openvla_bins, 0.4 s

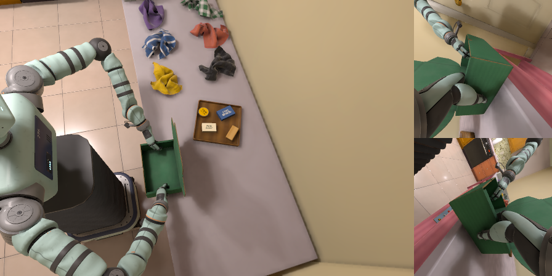R -178 258 1128, 23 25 94, -16 -94 29, 5, tips 14 47 103, 18 64 105, 3 65 105. L -239 29 1233, 38 32 87, -35 -82 46, 3, tips 8 -46 102, 17 -60 104, 4 -63 105. Base. Camera 1180, 10 -41 -91

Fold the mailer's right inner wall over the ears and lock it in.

139 129 129 130 144 113 0 128 132 124 128 125 127 128 125 127 130 130 127 128 124 118 0 128 128 128 128 128 128 128 128 128 128 128 128
